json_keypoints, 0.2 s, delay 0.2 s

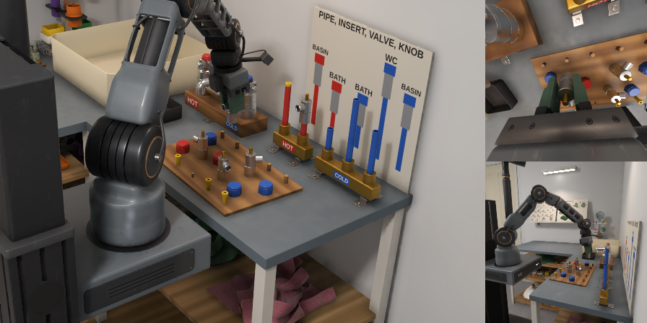R 509 262 896, 20 -1 -98, -9 -100 -1, 24. Base. Camera -546 -1057 1667, 56 67 -48, 79 -62 5
{"arm": {"points": [484.7, 263.5, 1013.1, 510.9, 284.2, 895.7, 507.1, 240.4, 895.4]}, "base": [0.0, 0.0, 0.000]}

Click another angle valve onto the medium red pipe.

{"arm": {"points": [556.8, 231.3, 1091.0, 582.1, 247.6, 973.7, 581.1, 214.7, 973.5]}, "base": [-0.1, 0.0, 0.000]}
